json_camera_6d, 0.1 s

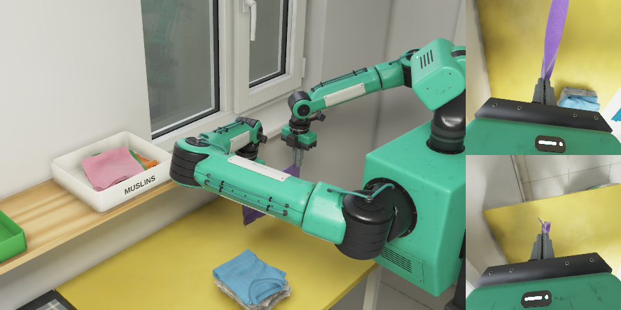R 213 25 1905, 0 87 49, 72 34 -61, 2. L 39 111 1752, 0 87 49, 71 34 -61, 2. Base. Camera 1907, 0 -87 -49
{"right": {"position": [0.213, 0.025, 1.905], "rotation": [0.697, -0.353, 0.624, 0.717, 0.339, -0.609], "gripper": 0.002}, "left": {"position": [0.039, 0.111, 1.752], "rotation": [0.701, -0.344, 0.624, 0.713, 0.344, -0.611], "gripper": 0.002}, "base": [0.000, 0.000, 0.000]}

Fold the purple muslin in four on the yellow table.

{"right": {"position": [0.207, 0.020, 1.907], "rotation": [0.715, -0.343, 0.610, 0.699, 0.355, -0.621], "gripper": 0.000}, "left": {"position": [0.027, 0.103, 1.757], "rotation": [0.719, -0.335, 0.609, 0.695, 0.356, -0.625], "gripper": 0.000}, "base": [0.000, 0.000, 0.000]}
